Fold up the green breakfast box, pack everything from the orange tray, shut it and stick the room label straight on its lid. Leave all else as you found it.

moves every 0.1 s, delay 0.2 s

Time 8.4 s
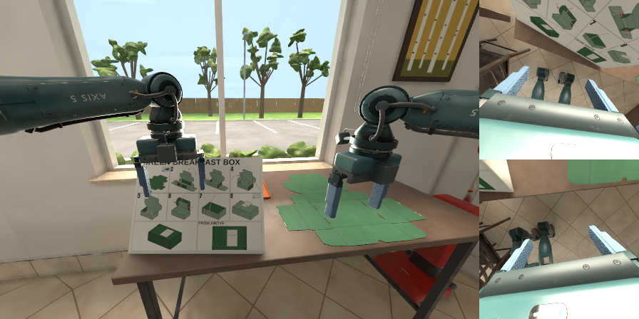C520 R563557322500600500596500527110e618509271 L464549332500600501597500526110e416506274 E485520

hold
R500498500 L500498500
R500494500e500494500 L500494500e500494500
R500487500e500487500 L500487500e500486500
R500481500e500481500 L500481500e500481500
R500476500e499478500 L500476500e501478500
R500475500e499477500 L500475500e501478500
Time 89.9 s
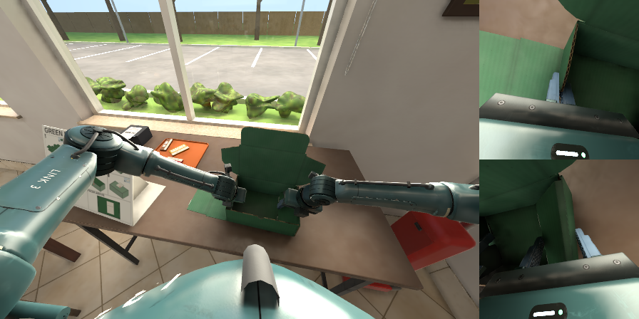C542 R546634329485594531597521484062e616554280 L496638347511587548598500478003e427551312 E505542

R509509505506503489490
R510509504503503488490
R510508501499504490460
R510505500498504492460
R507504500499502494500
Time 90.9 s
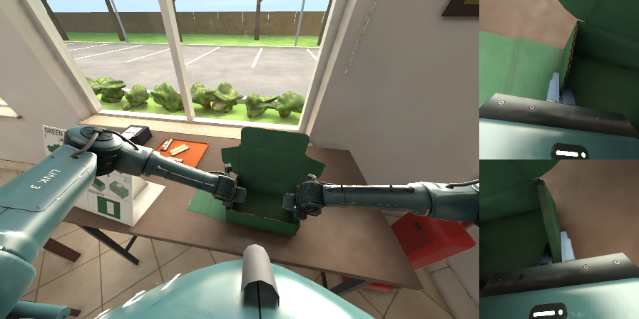C542 R552638329508593535597500478009e611556284 L496638347511587548598500478003e427551312 E505542

hold
hold
hold
hold
R500501501
hold
hold
L500501501500500500500
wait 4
L500500500500500500500
hold
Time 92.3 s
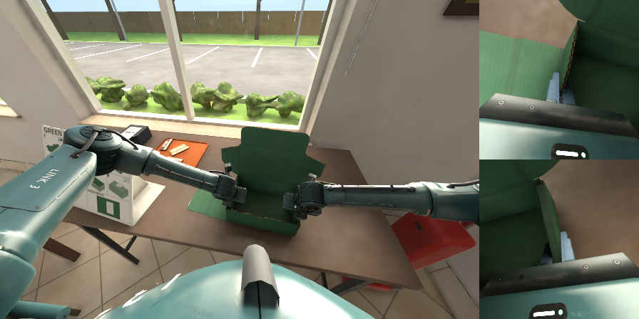C542 R552638329508593535598500478009e611556283 L495638347510588547598500478003e427550312 E505542

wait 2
R500505500500500500508 L500500500500500500540
R500508500 L500500500501500500540
R501511499 L501501501501500499540
R502514499 L501502501502500499540
R502517499 L501501501502500499540
R502518499 L500498501501500499540
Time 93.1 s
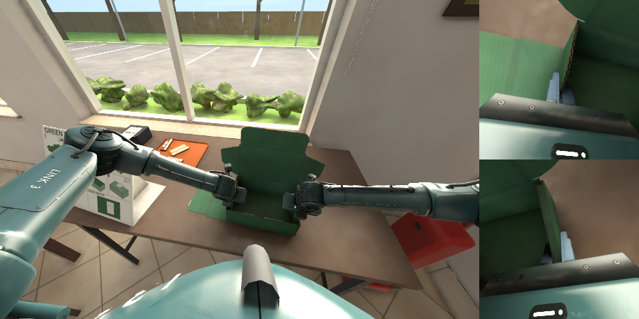C542 R552639330508593535598500478009e612556284 L496638347510588547598500479004e427551312 E505542

R503519500 L499486499494500501540
R503521500 L498471497488500503540
R503521500 L498460496484500504540
L495460495482500504540
L481468498481500503540
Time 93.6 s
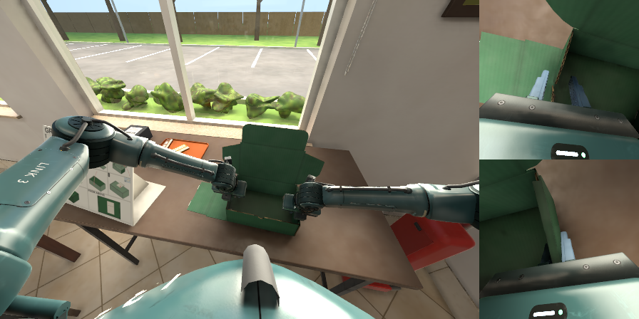C542 R552640330507594534598500478010e611557284 L495630346508592537598500479045e426545313 E505542

L465479501480501502540e476485492
L450493505481501501540
L445507507485500500534
L449527508491500500500
L460539509496500500500
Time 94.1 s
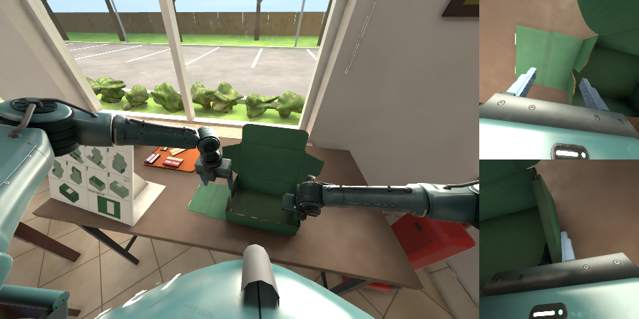C542 R552639330507594533598501478010e611557284 L475618345505600503598496478094e412537308 E505542

R504520501502500499508 L477530506
L492511503
L500501502
hold
hold
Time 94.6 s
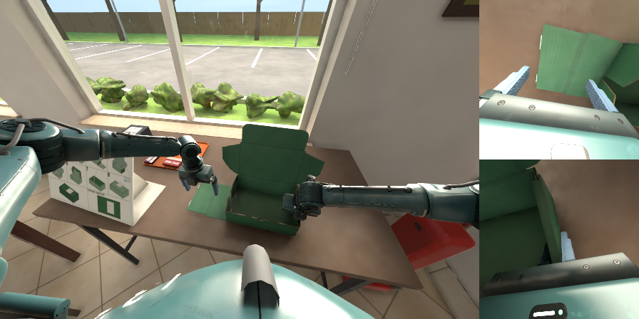C542 R552640330507594533598501478010e611557284 L464629347505600500597495478110e407543306 E505542

hold
hold
R504519501
L501500502
hold
hold
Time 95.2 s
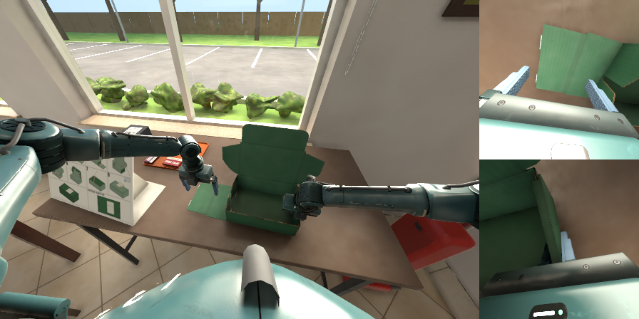C542 R552640330507594533598500478010e611557284 L464629347505600500598495478110e407543306 E505542

hold
hold
R504519501
hold
hold
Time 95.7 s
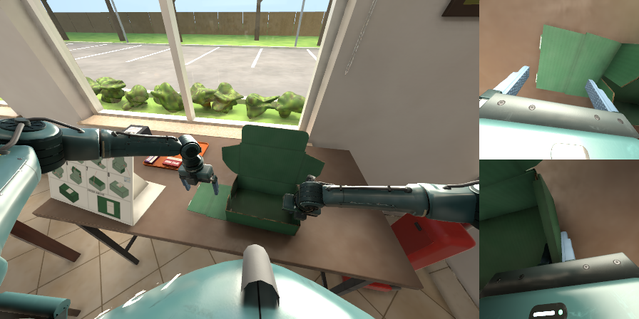C542 R552640329507594533598501478010e611557284 L464629347505600500597495478110e407543306 E505542

L501512503e504503502
L502523504499501500500e510509505
L502527504499502500500
L502523504
L501517502
